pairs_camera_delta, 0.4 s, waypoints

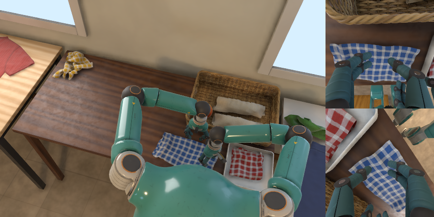R 222 244 1343, -2 58 81, -82 46 -35, 36, tips 0 -27 145, 12 26 147, -12 26 146. L 163 139 1387, -2 58 81, 93 30 -19, 36, tips 0 27 145, 12 -26 146, -12 -26 146. Base. Camera 2050, 2 -58 -81

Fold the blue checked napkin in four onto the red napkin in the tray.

R: position x=-4 y=+5 z=-4 rotation rx=-0.2 ry=+9.3 rz=+13.0 grip=+1 thumb thumb_x=+0 thumb_y=+0 thumb_z=+0 index index_x=+0 index_y=+1 index_z=+0 middle middle_x=+0 middle_y=+0 middle_z=+0 | L: position x=+24 y=+8 z=-2 rotation rx=+0.0 ry=+0.4 rz=+0.6 grip=+1 thumb thumb_x=+0 thumb_y=+0 thumb_z=+0 index index_x=+0 index_y=+0 index_z=+0 middle middle_x=+0 middle_y=+0 middle_z=+0 | base forward=+0 left=+0 turn_left=+0.0
